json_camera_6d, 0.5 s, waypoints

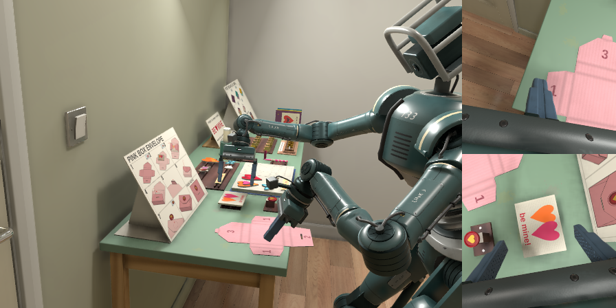R 17 93 1506, -13 97 -22, -98 -9 17, 104. L 100 215 1128, -54 80 27, 6 -28 96, 0. Base. Camera 597, 4 -96 -29
{"right": {"position": [0.017, 0.093, 1.506], "rotation": [-0.143, -0.241, -0.960, -0.981, -0.094, 0.170], "gripper": 0.104}, "left": {"position": [0.100, 0.215, 1.128], "rotation": [-0.840, -0.532, -0.103, 0.061, -0.283, 0.957], "gripper": 0.000}, "base": [0.000, 0.000, 0.000]}

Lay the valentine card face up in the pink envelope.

{"right": {"position": [0.011, 0.139, 1.501], "rotation": [-0.150, -0.240, -0.959, -0.980, -0.089, 0.176], "gripper": 0.082}, "left": {"position": [0.100, 0.215, 1.128], "rotation": [-0.841, -0.531, -0.103, 0.062, -0.284, 0.957], "gripper": 0.000}, "base": [0.000, 0.000, 0.000]}
